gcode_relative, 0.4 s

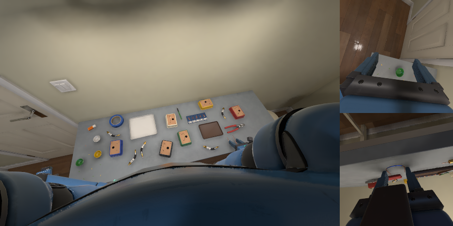R 259 -543 18, 71 3 -71, -4 100 0, 50. L 230 629 174, 20 54 -82, 95 9 29, 94. Base. Head -11 60. Camera 95 -12 910, 49 -10 -87, -19 -98 0

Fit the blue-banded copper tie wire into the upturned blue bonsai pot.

T1 G91 G1 X0.8 Y-0.1 Z16.9 A0.0 B0.0 C0.0 S49.8
